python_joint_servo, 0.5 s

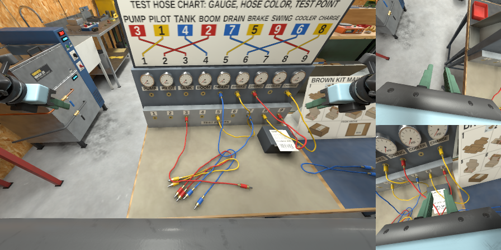R joints 141 80 -118 114 -102 65 -144, 504 -435 261, 57 0 -82, 0 -100 0, 27. L joints 124 81 -98 114 -104 68 -145, 503 438 259, 57 1 -82, 0 -100 -1, 27. Torso joints 479. Base. Head 0 47. Camera 142 1 549, 68 0 -73, 0 -100 0
right.servo_j([2.469, 1.400, -2.052, 1.986, -1.779, 1.132, -2.508])
right.gripper.move(0.027)
left.servo_j([2.163, 1.417, -1.714, 1.988, -1.809, 1.195, -2.524])
left.gripper.move(0.027)
torso.move(0.479)
base.move(0.000, 0.000, 0.000)
head.move(0.001, 0.819)

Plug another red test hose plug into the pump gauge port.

right.servo_j([2.468, 1.402, -2.052, 1.984, -1.778, 1.131, -2.511])
left.servo_j([2.163, 1.416, -1.713, 1.990, -1.810, 1.196, -2.521])
base.move(0.007, 0.064, -0.002)
head.move(0.000, 0.818)
